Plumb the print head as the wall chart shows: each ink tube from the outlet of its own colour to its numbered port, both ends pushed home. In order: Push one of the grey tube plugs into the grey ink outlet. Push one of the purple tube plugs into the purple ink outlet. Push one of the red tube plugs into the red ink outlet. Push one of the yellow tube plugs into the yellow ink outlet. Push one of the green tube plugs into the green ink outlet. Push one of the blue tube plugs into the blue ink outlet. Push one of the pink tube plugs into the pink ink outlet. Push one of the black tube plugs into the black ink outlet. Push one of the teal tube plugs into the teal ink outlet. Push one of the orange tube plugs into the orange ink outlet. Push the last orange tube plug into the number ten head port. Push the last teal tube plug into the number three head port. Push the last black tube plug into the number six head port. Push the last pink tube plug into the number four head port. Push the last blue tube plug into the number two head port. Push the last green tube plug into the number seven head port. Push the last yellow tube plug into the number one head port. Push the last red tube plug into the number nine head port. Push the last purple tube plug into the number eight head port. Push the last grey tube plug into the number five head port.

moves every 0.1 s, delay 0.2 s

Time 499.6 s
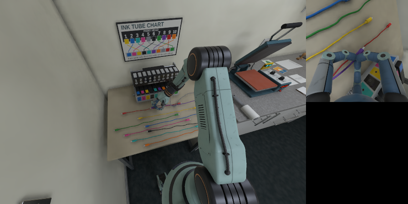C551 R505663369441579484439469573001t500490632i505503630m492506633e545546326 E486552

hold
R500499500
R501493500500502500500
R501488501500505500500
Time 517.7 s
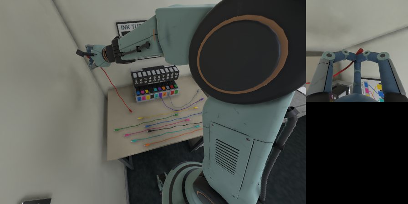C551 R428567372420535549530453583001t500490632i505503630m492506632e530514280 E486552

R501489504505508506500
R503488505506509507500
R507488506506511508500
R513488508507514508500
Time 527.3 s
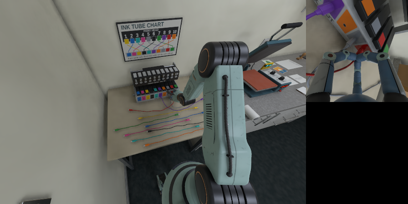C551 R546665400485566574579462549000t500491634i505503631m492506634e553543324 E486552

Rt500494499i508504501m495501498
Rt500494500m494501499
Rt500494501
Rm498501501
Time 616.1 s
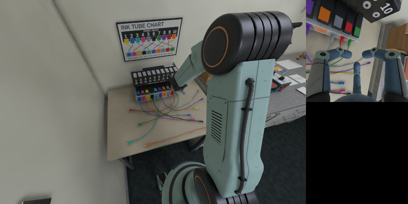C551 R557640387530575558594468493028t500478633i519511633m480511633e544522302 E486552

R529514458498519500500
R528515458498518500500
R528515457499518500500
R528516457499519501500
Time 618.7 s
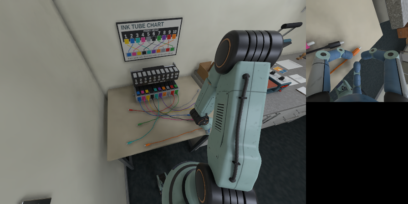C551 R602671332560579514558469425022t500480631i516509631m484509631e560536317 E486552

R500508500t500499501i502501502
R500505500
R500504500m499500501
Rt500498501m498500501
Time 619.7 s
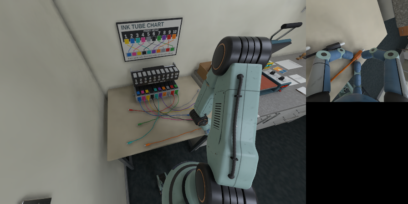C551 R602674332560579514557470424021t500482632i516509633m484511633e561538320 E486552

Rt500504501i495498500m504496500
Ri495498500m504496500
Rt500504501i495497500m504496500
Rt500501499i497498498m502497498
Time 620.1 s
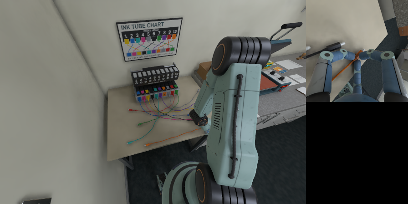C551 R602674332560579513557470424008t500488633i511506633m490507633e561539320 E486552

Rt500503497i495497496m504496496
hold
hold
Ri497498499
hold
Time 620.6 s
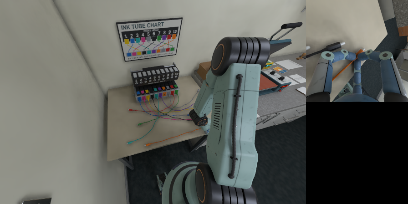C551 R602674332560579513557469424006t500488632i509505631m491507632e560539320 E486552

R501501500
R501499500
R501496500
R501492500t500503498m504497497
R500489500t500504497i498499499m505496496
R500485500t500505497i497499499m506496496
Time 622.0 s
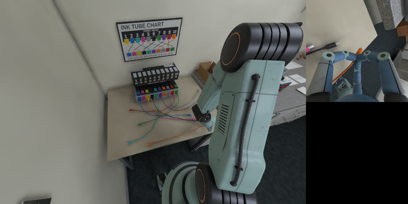C551 R602663332560579513557469424001t500490632i505503630m492506633e559529310 E486552

R498491502
R494483505500498500500
R486480510501494499500
R480480515501490498500
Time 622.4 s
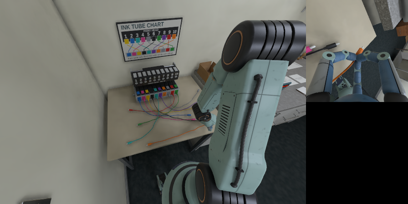C551 R601659333560579514558469425001t500490632i505503630m492506633e558526307 E486552

R476483518500486498500
R474486519501483498500
R473489520501482497500
R473492520501482497500t500509494i491495494m511492491
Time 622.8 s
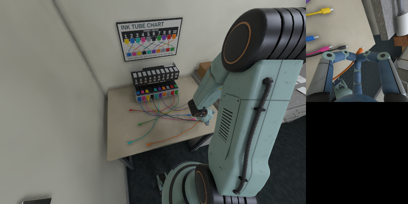C551 R591651341558577527571468437001t500490632i505503630m492506633e552521300 E486552

R472494521502481498500t500508495i493496495m510493492
R472495521502482499500t500509494i491495493m511492490
R472497521502482499500t500510493i490494492m513491489
R472499521502482498500t500511492i489493491m514490488
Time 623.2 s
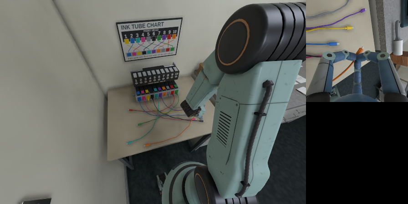C551 R577648351550574546585466461001t500490633i505503631m492506633e547520298 E486552

R472502520503482498500
R472504520503481499500
R472506520503481499500
R473507520502482499500
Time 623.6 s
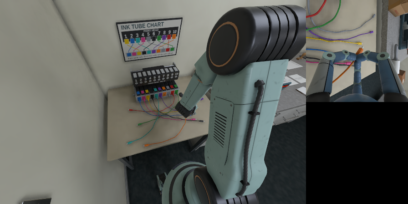C551 R566649360539571559592464482001t500490633i505503631m492506633e544521300 E486552

R473509520503482500500
R473511519503481500500
R474513519503481500500
R475514519503482500500
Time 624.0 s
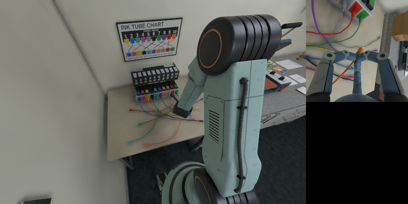C551 R553653369523568570593463506001t500490633i505503631m492506633e541526306 E486552

R476514519503482500500
R476514519503482500500
R478513520503483501500
R479513520502484501500
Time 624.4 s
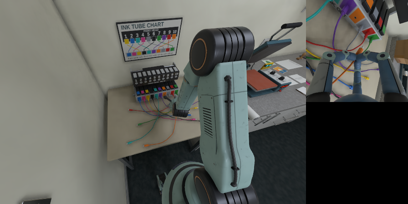C551 R541658378503564576588461529001t500490633i505503631m492506633e541533314 E486552

R482513521502488501500
R485511520502492501500
R490508517501495500500
R494505513
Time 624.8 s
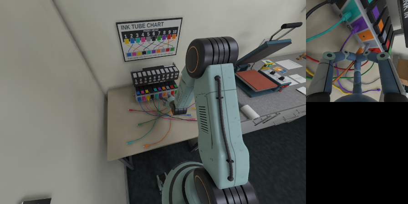C551 R532664387489562578581461543001t500490633i505503631m492506633e541541321 E486552

R497503507t500508494i492496494m510493491
hold
hold
hold
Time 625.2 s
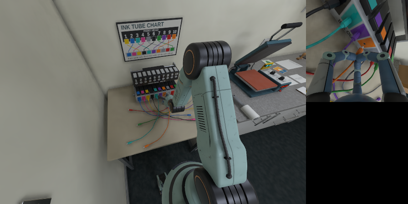C551 R531665390488562577580461545001t500490633i505503631m492506633e540542322 E486552

hold
R499500502499500500500
R499500504498501500500
R499500504
R498500505
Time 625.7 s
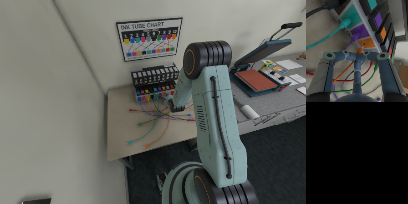C551 R530665391488563577581461545001t500490633i505503631m492506633e540542322 E486552

R498501506
R499501506
R499500507
R498500508
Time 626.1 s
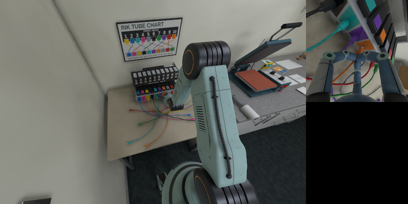C551 R530665393488563576581461545001t500490633i505503631m492506633e540543323 E486552

R497500510t500509494i491495493m512492490
R497500511t500511493i490494492m513491489
R497500512t500512492i489494491m515491487
R497500513
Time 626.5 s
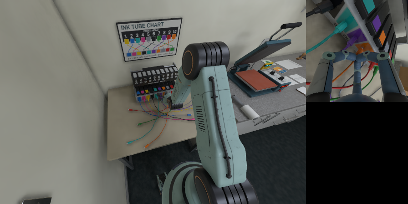C551 R529665396488564576581462545001t500490633i505503630m492506633e540543323 E486552

R498501512
hold
R499500506
R500500502
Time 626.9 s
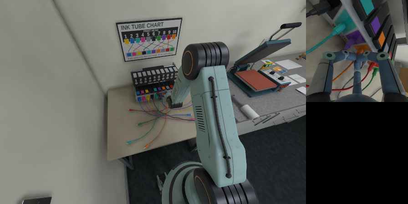C551 R529665397488564576581462545001t500490632i505503630m492506633e540543324 E486552

R500501500
R501501499
R501501498
hold
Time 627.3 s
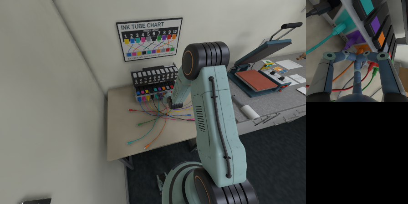C551 R529665396488563576581461545001t500491633i505503631m492506633e540543323 E486552

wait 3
Rt500510492i490494491m513491488
Rt500504496i496498497m506495494
Rt500497499i505502501m498499498
Rt500494500i507504502m495501499
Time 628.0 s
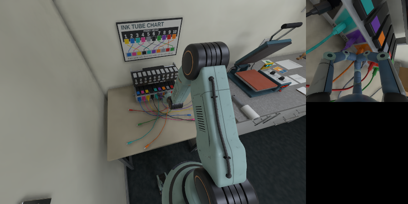C551 R529665396488563577581461545001t500491633i505503631m493506633e540543323 E486552

R500500499t500494500i508505502m494501499
Rt500494501i505503502m494502501
Rm495502501
Rt500496501
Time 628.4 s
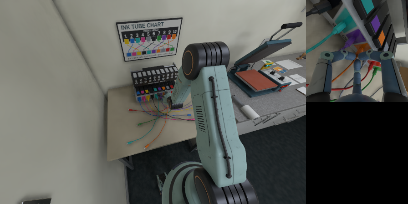C551 R529665395488563576581461545012t500486632i512507633m488507632e540543323 E486552

Rm497501501
hold
hold
R501493496t500495502i502501500m496501501
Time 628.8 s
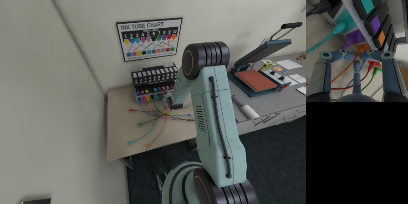C551 R529665395488563576581461544015t500485632i513507633m486508632e540543323 E486552

R501485490500499500500t500491502i505503500m493504501
R499479481500497500500t500491501m493504500
R496479475500493499500t500495500i505503500m496503500
R493485473499488499500t500500499m500501500
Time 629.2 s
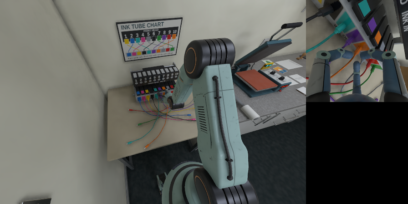C551 R529660391487563576580461546027t500477634i516509633m481510633e541537318 E486552

R492492474498484500500t500502499
R492496475498482500500
R492497475498481500500
R491498476498481500500t500501500
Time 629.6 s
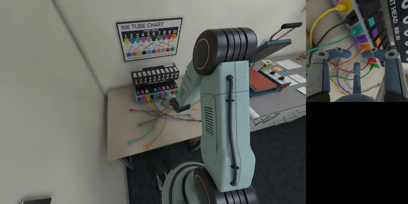C551 R526655379472565570567461563029t500477632i519511633m480512633e545531313 E486552

R491500477498481499500
R492501477498481499500
R491501477498480499500
R491501477498480499500
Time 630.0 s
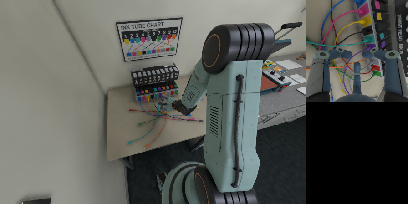C551 R521655368454567558547462580029t500478632i519511633m480511633e549529311 E486552

R491501476498481499500
R492502476498481499500
R491502476498481499500
R491502476499481499500
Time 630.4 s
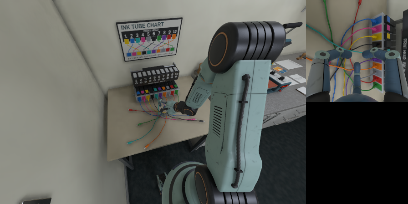C551 R517655357441570541521464591029t500478632i519511633m480511633e551528310 E486552

R491501477499481498500
R491502476499481498500
R491502477499481498500
R491502476499481498500
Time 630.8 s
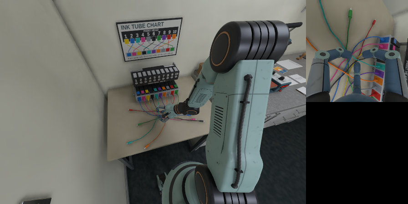C551 R512656344434572520490465593029t500478632i519511633m480511633e551528309 E486552

R491501477499481498500
R491501476499481498500
R491502476499481498500
R491502476499481498500
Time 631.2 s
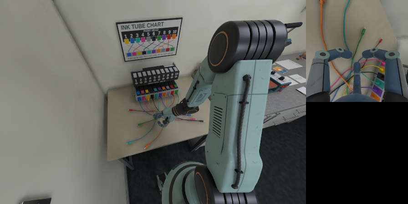C551 R509657334433574503466466588029t500478632i519511633m480511633e549527309 E486552

R491502477500481498500
R491502477500481499500
R491503476500482499500
R491504476500482498500
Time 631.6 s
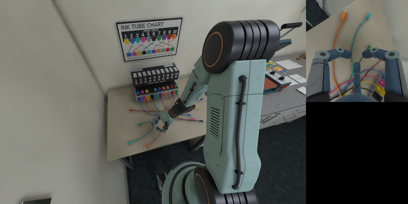C551 R505658323437576484442467574029t500478632i519511633m480511633e546528309 E486552

R492504476500481498500
R492505478501482498500
R492507479501484499500
R491510480500487499500
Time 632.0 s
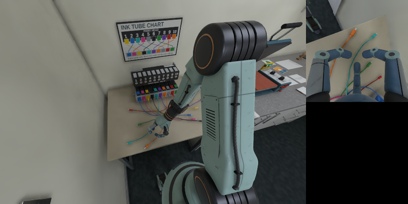C551 R501659312446578469423468555029t500478632i519511633m480511633e540528308 E486552

R491512481500490499500
R493513486500493499500
R496512491500496500500
R498507496
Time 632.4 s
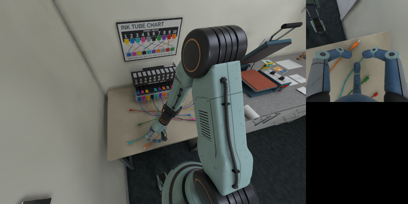C551 R498665304453579461414469542029t500478632i519511633m480511633e534531311 E486552

hold
R500501500
hold
hold
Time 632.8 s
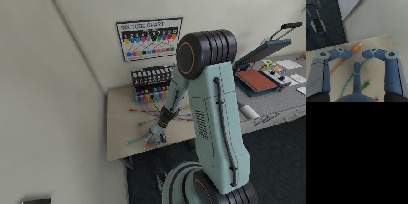C551 R498666303453579460414469541029t500478632i519511633m480511633e533533312 E486552

hold
R496504495t500501500i497498499m502498499
R493508491500499500500t500503499i494497497m506497497
R493511491t500501499i497498498m502498498
R495512494t500500501i501500500m500500501
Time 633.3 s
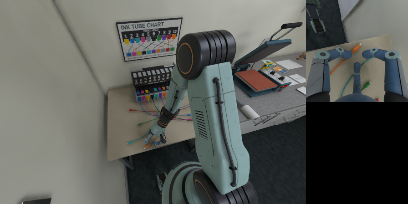C551 R496668301453579460414469540025t500479632i517510632m482510632e531534313 E486552

R498512497t500499501
R499510499t500500501
R500507500
R500505500
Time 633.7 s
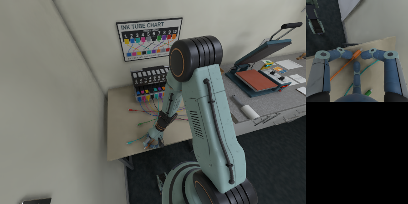C551 R495673300453578459414469540024t500479633i517510632m483510633e528539316 E486552

Rm499500500
R499504501
Rt500498501
Rm498498500
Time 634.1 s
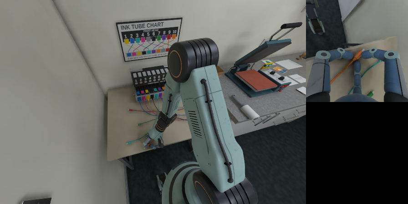C551 R495674300454579460414470540024t500481632i518510632m483511633e528539316 E486552

Rt500504501i496498500m503496500
hold
hold
Rt500504500i496498500m503496500
R499503500t500504501i496498501m503497501
